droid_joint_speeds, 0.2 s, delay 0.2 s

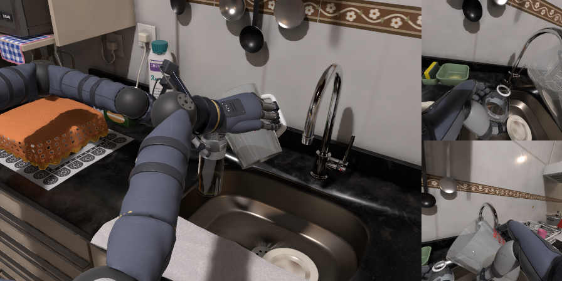R joints 84 6 -73 81 -152 56 -90, 670 161 275, 36 58 -73, 91 -4 42, 93, tips 15 -7 124, 20 103 125, 4 99 126, -13 96 122, -28 97 106. L joints 67 65 -70 114 31 -60 130, 630 278 153, 57 -51 -64, -63 -77 4, 56, tips 18 -8 124, 21 -79 125, 4 -78 126, -13 -74 121, -27 -73 109. Torso joints 717. Camera 445 -491 635, 20 84 -51, 98 -21 3

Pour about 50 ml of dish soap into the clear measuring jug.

[0.34, -0.14, -0.36, -0.11, 0.11, 0.11, 0.01, 0.19, -0.003, 0.005, 0.000, 0.000, 0.000, 0.000, 0.000, 0.000, 0.000, 0.000, 0.000, 0.000, 0.000, 0.000, 0.000, 0.00, -0.01, 0.00, -0.01, 0.00, 0.00, 0.00, 0.57, 0.000, 0.000, 0.000, 0.000, 0.000, 0.000, 0.000, 0.000, 0.000, 0.000, 0.000, 0.000, 0.000, 0.000, 0.000, 0.001]
